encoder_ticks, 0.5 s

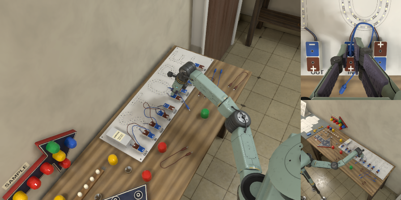R joints 63 90 -68 53 -100 87 -12, 833 -417 868, 36 0 -93, 0 -100 0, 11. Torso joints 567. Base. Camera 297 473 2102, 40 -49 -78, -83 -54 -8
2770,3069,1279,2653,913,3040,1915,11,567,0,0,2048

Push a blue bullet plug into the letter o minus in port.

2771,3058,1269,2660,904,3031,1918,6,567,0,0,2048
